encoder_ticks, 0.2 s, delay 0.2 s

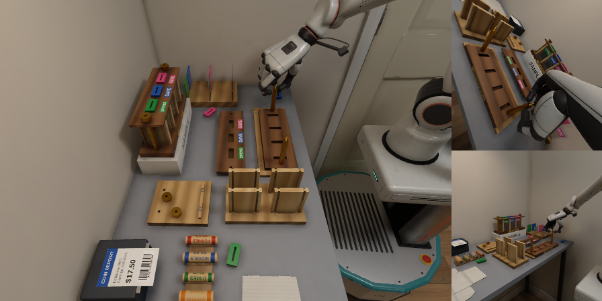R joints 29 -7 127 38 49 -115, 530 -119 102, 18 -13 -97, 81 58 7, 11, tips 24 43 155, 25 90 156, 8 62 105, -14 57 94, -31 55 85. Torso joints 377. Base. Camera 610 645 620, 9 -67 -73, -100 -9 -3
2376,1972,3489,2484,2603,739,11,24,43,155,25,90,156,8,62,105,-14,57,94,-31,55,85,377,0,0,2048

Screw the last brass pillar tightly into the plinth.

2418,2123,3324,2321,2964,343,11,24,43,155,24,90,156,8,63,106,-15,56,93,-30,56,84,377,0,0,2048
